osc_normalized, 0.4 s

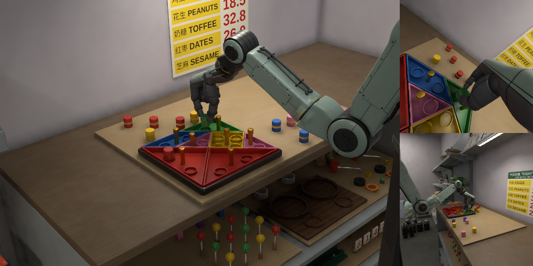R 459 461 78, 3 3 -100, 80 60 4, 10, tips 20 35 149, 21 77 150, 8 53 80, -13 50 72. Base. Camera -898 451 726, 89 2 -46, 0 -100 -4

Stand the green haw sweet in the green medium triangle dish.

[-0.002, 0.005, -0.057, 0.000, 0.000, 0.000, 1.00, 0.000, 0.000, 0.000, 0.000, 0.000, 0.000, 0.000, 0.000, 0.000, 0.000, 0.000, 0.000, 0.000, 0.000, 0.000]
